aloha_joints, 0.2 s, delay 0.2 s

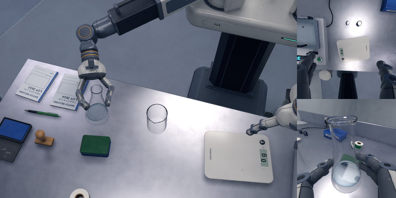R joints 49 80 137 74 -74 -15, 616 -483 121, 85 43 -31, 49 -86 15, 50, tips 0 -37 145, 12 28 147, -12 33 147. L joints -10 111 252 0 -111 100, 668 60 294, 0 0 -100, 0 -100 0, 126, tips 0 75 145, 12 -74 147, -12 -74 147. Torso joints 686. Camera 1070 -154 1017, -50 -16 -85, -29 96 -1
[-0.176, 1.942, 0.252, -0.001, -1.943, 1.746, 1.00, 0.000, 0.075, 0.145, 0.012, -0.074, 0.147, -0.012, -0.074, 0.147, 0.861, 1.395, 0.137, 1.292, -1.285, -0.257, 0.40, 0.000, -0.037, 0.145, 0.012, 0.028, 0.147, -0.012, 0.033, 0.147, 0.686]

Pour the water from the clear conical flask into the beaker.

[-0.175, 1.942, 0.252, 0.000, -1.943, 1.746, 1.00, 0.000, 0.075, 0.145, 0.012, -0.074, 0.147, -0.012, -0.074, 0.147, 0.788, 1.384, 0.129, 1.389, -1.281, -0.579, 0.28, 0.000, -0.014, 0.140, 0.012, 0.011, 0.142, -0.012, 0.013, 0.143, 0.686]
